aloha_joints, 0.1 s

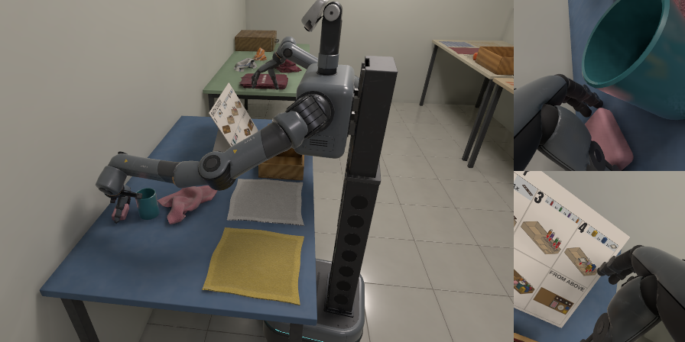R joints -36 58 53 136 76 -81 11, 372 -479 265, 0 0 -100, 100 0 0, 96, tips 17 -13 122, 29 106 123, 6 107 125, -18 107 121. L joints 48 41 -34 51 88 -59 -79, 718 310 22, 26 8 -96, -32 95 -1, 90, tips 17 7 124, 28 -100 125, 6 -100 125, -13 -40 67. Torso joints 659. Base. Camera -18 1136 789, 22 -82 -52, -97 -26 -1
[0.844, 0.713, -0.596, 0.882, 1.543, -1.033, -1.380, 0.94, 0.017, 0.007, 0.124, 0.028, -0.100, 0.125, 0.006, -0.100, 0.125, -0.013, -0.040, 0.067, -0.621, 1.009, 0.925, 2.371, 1.331, -1.414, 0.193, 1.00, 0.017, -0.013, 0.122, 0.029, 0.106, 0.123, 0.006, 0.107, 0.125, -0.018, 0.107, 0.121, 0.659, 0.000, 0.000, 0.000]

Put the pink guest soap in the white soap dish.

[0.844, 0.714, -0.597, 0.884, 1.542, -1.032, -1.378, 0.92, 0.017, 0.005, 0.124, 0.028, -0.099, 0.125, 0.006, -0.099, 0.125, -0.013, -0.040, 0.067, -0.621, 1.009, 0.925, 2.371, 1.331, -1.414, 0.193, 1.00, 0.017, -0.013, 0.122, 0.029, 0.106, 0.124, 0.006, 0.107, 0.125, -0.018, 0.107, 0.121, 0.659, 0.000, 0.000, 0.000]
